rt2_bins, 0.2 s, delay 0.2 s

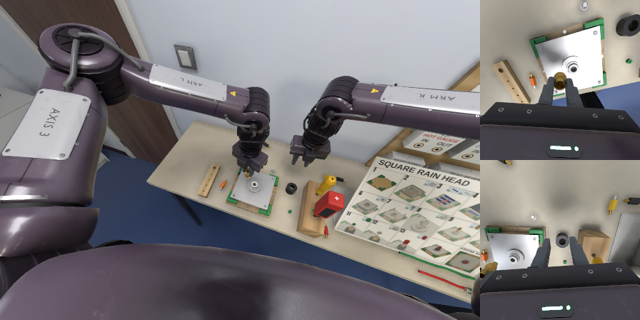R 498 -154 149, 9 0 -100, -6 -100 0, 34. L 441 31 131, 0 1 -100, -52 -86 -1, 19. Base. Camera 129 11 635, 58 9 -81, 16 -99 0

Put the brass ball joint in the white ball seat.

0 132 119 129 129 132 103 177 126 123 120 128 128 128 224 128 128 128
